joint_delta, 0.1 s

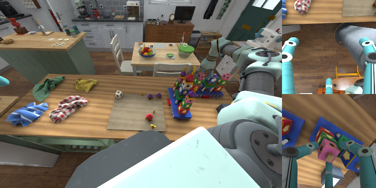R joints 100 73 -115 51 -111 88 -111, 423 -737 198, 4 -16 -99, -46 -88 12, 56, tips 0 -35 146, 32 18 147, -31 18 147. L joints 136 49 -94 104 -109 144 -86, 371 258 532, 0 0 -100, 0 -100 0, 142, tips 0 82 147, 71 -41 147, -71 -41 147. Torso joints 499. Base. Head -26 49. Camera 95 -36 671, 58 -28 -76, -44 -90 0

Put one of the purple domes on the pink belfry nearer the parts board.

R540497451505515499502499t500500500i499500499m500500500 B500500500 E501500
